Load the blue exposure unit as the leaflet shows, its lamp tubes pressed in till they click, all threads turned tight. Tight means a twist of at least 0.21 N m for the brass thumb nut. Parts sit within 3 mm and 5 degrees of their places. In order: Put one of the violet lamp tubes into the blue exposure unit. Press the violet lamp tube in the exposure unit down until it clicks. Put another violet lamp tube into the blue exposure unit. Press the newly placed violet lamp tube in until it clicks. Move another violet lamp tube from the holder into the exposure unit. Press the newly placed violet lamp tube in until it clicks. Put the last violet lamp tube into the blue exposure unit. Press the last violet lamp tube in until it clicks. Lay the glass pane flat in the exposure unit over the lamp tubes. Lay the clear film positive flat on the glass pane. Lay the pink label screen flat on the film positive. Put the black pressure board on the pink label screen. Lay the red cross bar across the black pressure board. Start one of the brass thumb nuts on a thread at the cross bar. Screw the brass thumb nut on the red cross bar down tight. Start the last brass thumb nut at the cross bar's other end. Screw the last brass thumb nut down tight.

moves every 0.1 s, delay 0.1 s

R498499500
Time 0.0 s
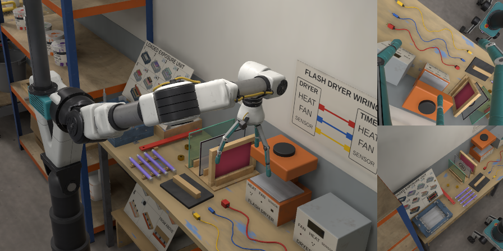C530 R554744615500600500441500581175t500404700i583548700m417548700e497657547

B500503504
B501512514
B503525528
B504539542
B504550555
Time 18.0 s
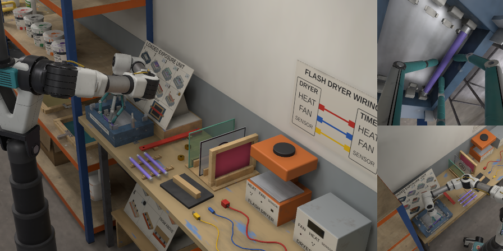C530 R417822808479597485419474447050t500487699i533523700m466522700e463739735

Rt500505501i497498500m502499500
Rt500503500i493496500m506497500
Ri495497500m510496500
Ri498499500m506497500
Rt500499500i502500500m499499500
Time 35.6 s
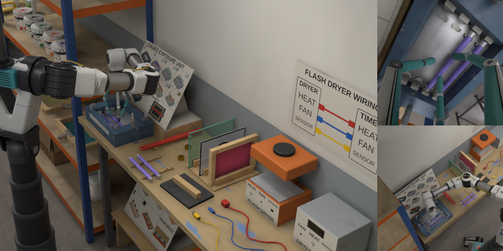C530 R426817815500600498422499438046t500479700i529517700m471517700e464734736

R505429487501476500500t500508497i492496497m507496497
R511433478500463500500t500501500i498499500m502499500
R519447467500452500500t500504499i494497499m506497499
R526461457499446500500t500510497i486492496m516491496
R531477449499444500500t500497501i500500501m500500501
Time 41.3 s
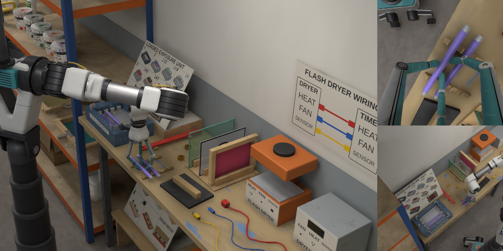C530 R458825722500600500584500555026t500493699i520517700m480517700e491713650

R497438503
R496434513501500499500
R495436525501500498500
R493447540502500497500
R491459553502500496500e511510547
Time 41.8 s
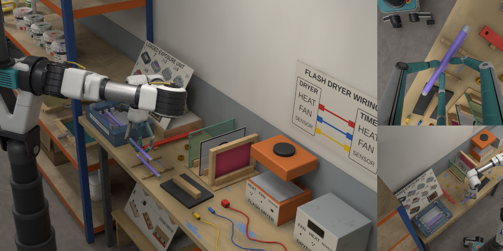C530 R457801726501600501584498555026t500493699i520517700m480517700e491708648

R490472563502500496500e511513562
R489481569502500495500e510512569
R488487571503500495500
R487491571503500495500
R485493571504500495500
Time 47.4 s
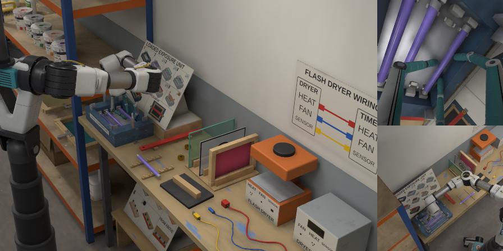C530 R436821820521597514581474553048t500490700i533521699m465521699e466732735

R494490493500495500500t500499500i501499500
R491492492500493500500m500499500
R490496492500493500500
R492500494
R495504496
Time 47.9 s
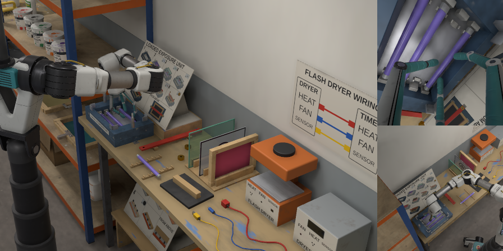C530 R434818817520597516576474559047t500489700i534520699m465520699e468731733

R497508498
R498510499
R498513499m500499501
R499514499m500497502
R500514499i502499501m501495503
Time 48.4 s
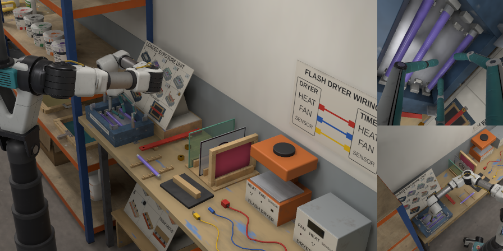C530 R433819817521596517575473560049t500489700i534521699m464522698e468731734

Ri503498501m502493504
Ri504497502m504489504
Ri505496502m504488504
Ri506496502m504487504
R499513499500499503500t500488500i497499500m502498500
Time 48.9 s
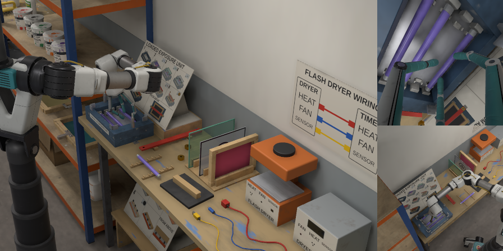C530 R433819817523596517575472560047t500489700i535519700m466521700e467731734

R499500499i492497499m507496499
R499484499i488494499m511493499
R500461498500503504500m510493500
R500441497502509504500i491495500m509494500
R502431492503522506500i496498500
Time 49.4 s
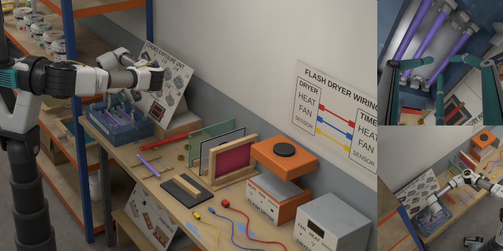C530 R433814817520597517576474559040t500478700i524514699m475515699e469730733

R506433485505535508500i497498500m504498500
R513443475506545510500i499499500m503498500
R519455465506551511500
R524470456506553511500
R527482451505554511500
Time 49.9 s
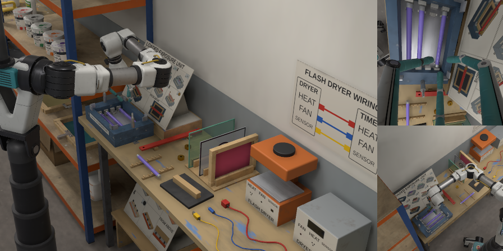C530 R438791809517598514598482512033t500478700i520511699m480512699e476721727

R528493449505554510500
R528500447504554509500
R526504447504554509500
R524506446503554509500
R523507445503555508500
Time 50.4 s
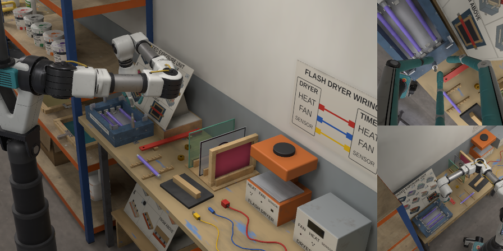C530 R449789789512599511582496442033t500478700i520511699m480511699e486723708

R521509444502555508500
R519510444501555507500
R517511443501555507500e510491441
R515511443501555507500
R513512443501555506500
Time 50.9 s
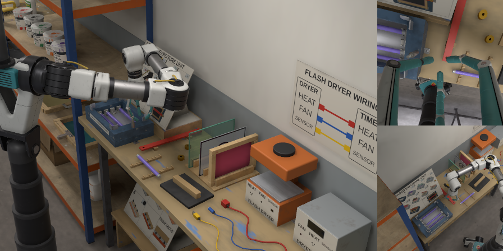C530 R457793766508600506520505402033t500478700i520511699m480511699e492723685

R511513442500555506500
R510514442499555506500
R510515443499555505500
R510518443498554505500
R509525444498548504500
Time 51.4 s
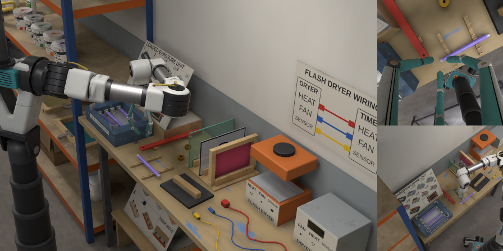C530 R462799744503600503448504415033t500478700i520511699m480511699e493717662

R509532447498539503500
R506536459499526502500
R503536473499514501500
R501526486
hold
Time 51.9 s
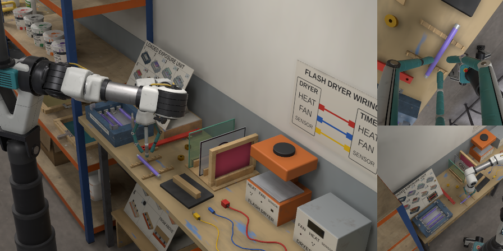C530 R465812726500600500417500445033t500478700i520511699m480511699e490710647

hold
hold
hold
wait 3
R498499501
hold
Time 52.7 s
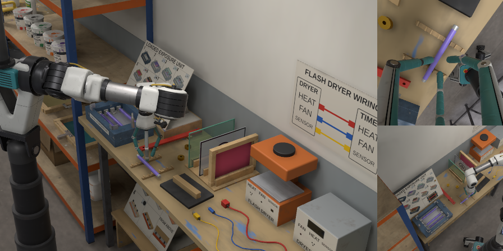C530 R465815726500600500416500445033t500478700i520511699m480511699e490710647

hold
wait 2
R499505500
R499512500
R499520500
R498523500
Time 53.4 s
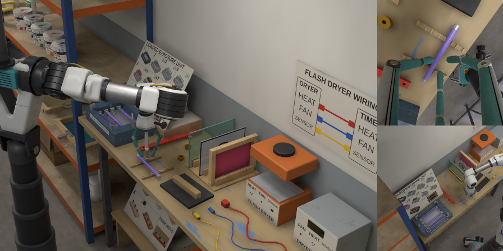C530 R465816726500600500416500445033t500478700i520511699m480511699e490711648

R498523500
R498520500
R499516500
R500511500
R501507501
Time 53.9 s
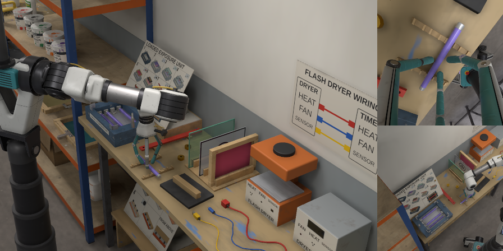C530 R465825726500600500416499445033t500478700i520511699m480511699e491715650

R502504502
hold
R501500501
hold
hold
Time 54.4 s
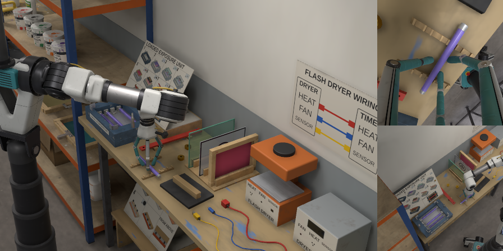C530 R466827727500600500416500445034t500478700i520512699m480513699e491716651

hold
Rt500513500m500498500
Rt500515499
Rt500516498
Rt500518495
Rt500518494i500497500
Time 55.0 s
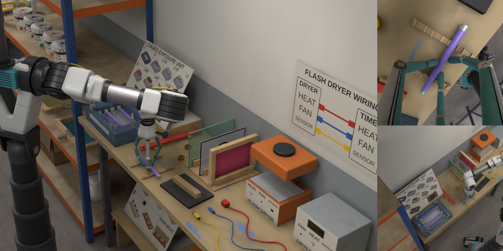C530 R466827727500600500416500445027t500489700i520514700m480514700e491716651

Rt500516495i499495500m501495500
Rt500512496i499492499m501491499
hold
hold
R499497500
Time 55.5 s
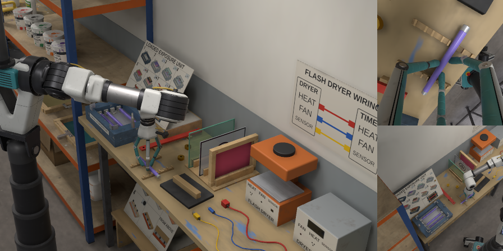C530 R467827727500600500416500445027t500492700i520516700m480516700e491716651

R501492501
R501479501
R500463501
R498446502
R497435505
